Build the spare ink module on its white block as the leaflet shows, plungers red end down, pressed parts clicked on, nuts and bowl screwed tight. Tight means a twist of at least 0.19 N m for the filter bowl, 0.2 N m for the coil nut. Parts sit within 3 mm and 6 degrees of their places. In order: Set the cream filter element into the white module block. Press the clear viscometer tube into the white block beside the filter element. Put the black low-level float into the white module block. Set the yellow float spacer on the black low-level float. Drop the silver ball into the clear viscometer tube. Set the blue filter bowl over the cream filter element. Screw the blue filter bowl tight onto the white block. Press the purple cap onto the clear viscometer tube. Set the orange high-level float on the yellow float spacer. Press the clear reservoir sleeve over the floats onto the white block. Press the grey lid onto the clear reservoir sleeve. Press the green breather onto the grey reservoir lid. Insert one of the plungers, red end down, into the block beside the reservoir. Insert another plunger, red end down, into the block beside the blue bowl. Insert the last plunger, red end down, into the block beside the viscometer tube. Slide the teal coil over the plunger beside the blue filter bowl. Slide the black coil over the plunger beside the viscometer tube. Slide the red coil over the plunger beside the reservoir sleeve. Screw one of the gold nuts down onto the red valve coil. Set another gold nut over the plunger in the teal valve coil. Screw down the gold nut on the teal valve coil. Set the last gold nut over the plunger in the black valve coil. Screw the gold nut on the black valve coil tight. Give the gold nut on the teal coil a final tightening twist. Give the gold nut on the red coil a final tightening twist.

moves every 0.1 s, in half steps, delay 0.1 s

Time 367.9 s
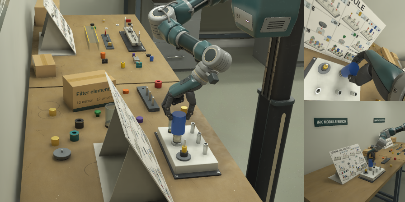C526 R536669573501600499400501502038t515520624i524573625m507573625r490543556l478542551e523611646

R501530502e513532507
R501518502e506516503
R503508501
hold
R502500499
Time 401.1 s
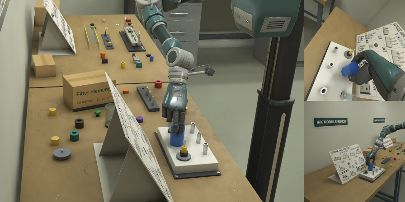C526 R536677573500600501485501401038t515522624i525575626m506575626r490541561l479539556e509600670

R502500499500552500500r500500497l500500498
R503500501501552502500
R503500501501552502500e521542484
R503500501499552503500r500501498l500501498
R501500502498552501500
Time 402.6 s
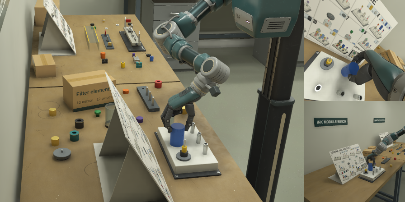C526 R536677573500600500400500497038t516522624i524575626m506575626r490543556l478541551e528625652

R502500504501550502500e517486459
R502500504501552502500e512478458
R501500502501552502500e512478459
R502500504500550500500e512478462
R502498504500550500500e507466462
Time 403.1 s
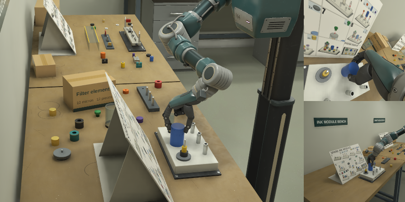C526 R536677573500600500409500541038t516522624i524575625m506574625r490543556l478541551e533622641

R500498504500536500500e502468470
Rt500523494
R502498504500504500500
hold
hold
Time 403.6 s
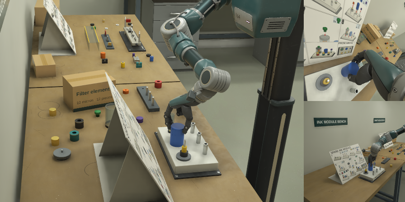C526 R536677573500600500420500560038t516521625i524575625m506574625r490543556l478541551e534617636

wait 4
R502500504500490500500t500512498i499494499m500494499
R502500504500476500500t500499500i500499500m500499500
R502500504500440500500i500501500m500501500e467490531
R502500504500404500500t499499500i500502500m500502500e458508561
R502500504502384499500t499499500i500502500m500502500e455522585
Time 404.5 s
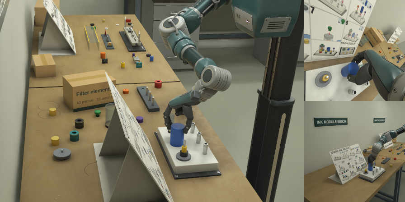C526 R536677573500600500406500535042t517519625i524576626m506575626r490543556l478541551e528616642

R502500504502380499500t499498500i500503500m500503500e461534602
R501498502500380500500t499496500m500503500e451504600
R500498500497380499500i500501500
R502498499499382498500r500500503l500499504e443448580
R503498501499384498500t499504500i499497500m500497500r500497510l501498509
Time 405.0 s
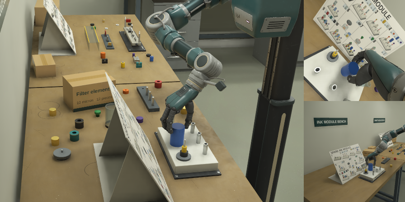C526 R536677574500600501424501435049t516515625i524579626m506579626r490544556l478541551e516614665

R504498500499386498500t499506500i499495500m500494500l501498508
R502498499499390498500i500494500
R503498496499422498500t500505499i500499499m500499499
R502498499499464498500t500502499i500498499m500497499
R504498500t501509498i499495499m500494498r500500499l500500499
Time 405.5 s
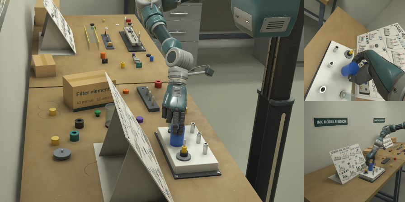C526 R535677574499600501496501400041t515520625i524577626m506576626r490540566l479539560e508598670

R502498499499500498500t501518496i499490499m500490497r500500497l500500497
R504498498t502523494i499488498m500487496l501500497
Rr500500497
R504498500500514500500i499488498m500488497r500500497l501501497
R504498500500534500500
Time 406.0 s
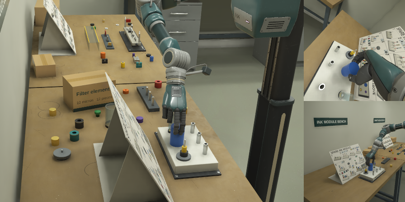C526 R535677574500600501500501400038t515522624i524576625m506575625r490540563l479539557e508597670

R502498499500548500500r500500497l500500498
R502498499500552500500r500501497l500500498
R502498499500554500500
R502498499498552501500r500501498l500501498
R502498499499552503500
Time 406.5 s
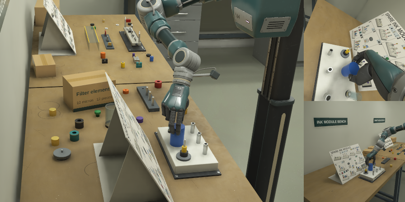C526 R536677573501600501458501409038t514522624i524576625m506575625r490541558l479540553e512610670

R502498499501552502500
R502498499501552502500t503522494r499501499l500501499e524536473
R502498499500550500500
R503498501500550500500
R503498501501552502500
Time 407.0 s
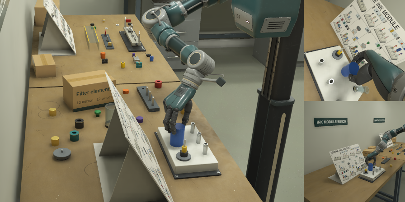C526 R536677573501600500422501437038t513522624i524575625m507575626r490542557l478542552e518618663

R501498502501542502500
R501498502501530502500t507522494r500501499l500500499
R499498503500520500500
R501500502500494500500t509522494
hold
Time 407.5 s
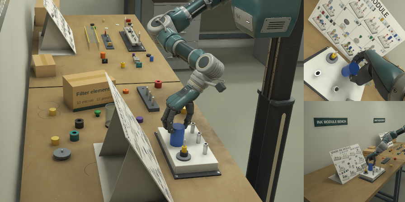C526 R536677573500600500408500460037t511522624i525574625m507575626r490543556l478542551e522621658

Rt510523494
hold
hold
R503498501500520500500
R503498501500536500500
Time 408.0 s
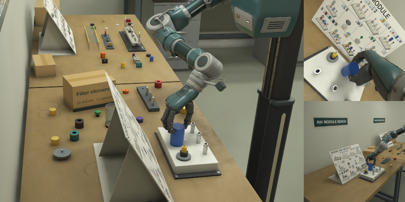C526 R536677573500600500410500456038t514522624i525575625m507575626r490543556l478542551e521620659

R503500501500530500500
R503498501500514500500
hold
Rt510523494i497489498
hold
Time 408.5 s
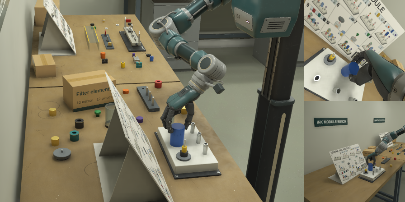C526 R536677573500600500404500471037t513522624i525575625m507575626r490543556l478542551e524622656

hold
R502498499t505512498i499494499m499494498
Rt499500500i501500500m500499500
R500496500t500499500i500501500m500501500
R500496500t500499500i500502500m500502500
R502496499t501499500i500502500m500502500
R502494499t501498500i500503500m500503500
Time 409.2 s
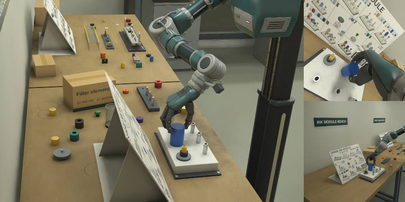C526 R536676573500600500404500471042t512519624i525576625m506577626r490543556l478542551e524622656

R501484502t502493500i499504500m500504500r500499504l501499503
R498474508t502494500i499502500m500503500
R486466525500494500500t502496500i499501500r500498507l501498506e470468525
R474464545500486500500t501505500i499497500m500496500r500498507l501498507e447442546
R461470571500476500500t501506500i499495500m500494500e439438582
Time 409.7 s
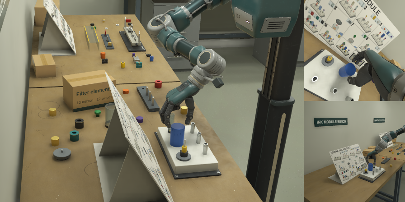C526 R534671576500600500405500469052t514513624i524580625m507580626r490541562l478540556e518615660

R453480586500466500500i500495500
R448492593500458500500t500504500i500495500m500494500r500500501
R448498593500452500500t500504500i500495500
R449502592500450500500
R448506591500450500500t500505499i500497500m500497499l500501499
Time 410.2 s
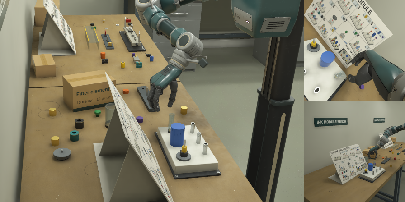C526 R522668596500600500419500442037t515521624i524573625m506572626r490540566l479539560e509604686

R449514588500452500500t500501500i500499500m500499500l500501500
R450524585500454500500t500505499i500497499m500497499l500500499
R453540582500460500500t500499500i500501500m500501500l500500501
R457552573500466500500i500501500m500501500
R471564552500478500500t500498501
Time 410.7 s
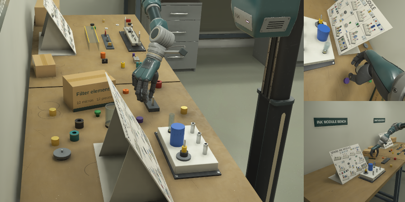C526 R508673619500600500449500414029t515525624i524569625m506569625r490540566l478539559e511593717

R483566532l501500500
R496556514
R500538504
R502518499
hold
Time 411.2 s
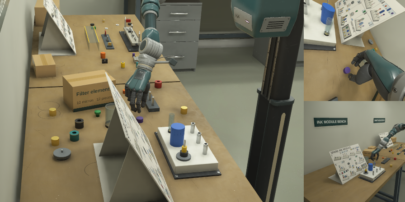C526 R504688628500600500457500410032t515523625i524571625m506571625r490540566l479539560e514597721

hold
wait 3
R504500498
R504500495
R503500494
hold
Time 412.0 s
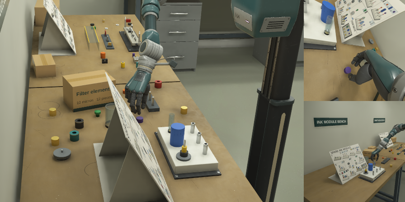C526 R504688627500600500457500410032t515523625i524571625m506571625r490540566l479539560e514598721

hold
hold
R504512498
R503526496
R503536496
R501538497t500504500i500498500m500497500
